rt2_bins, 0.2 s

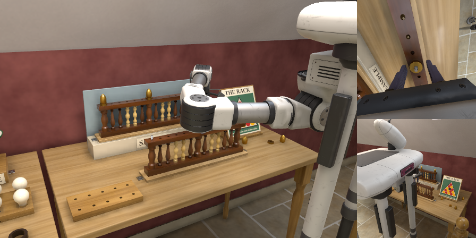R 660 57 166, 0 0 -100, -98 20 0, 50. Base. Camera -121 853 635, 70 -61 -36, -65 -76 3

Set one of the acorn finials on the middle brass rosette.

0 128 127 142 128 128 126 140 128 128 128
